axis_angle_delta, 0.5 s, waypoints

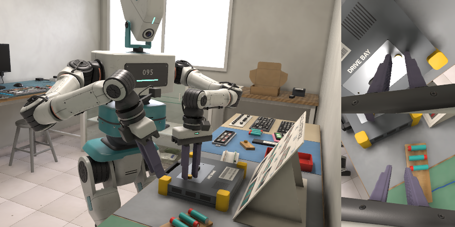R 541 -216 150, 5 42 -91, 99 -12 0, 28. L 460 -21 59, 0 0 -100, -13 -99 0, 28. Base. Camera 1172 -663 492, -77 59 -23, 60 80 5

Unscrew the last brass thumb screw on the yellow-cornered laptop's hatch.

left position: 0.0 0.0 0.0; rotation: 0.00 0.00 -1.00 62.8
base: 0.0 0.0 0.0
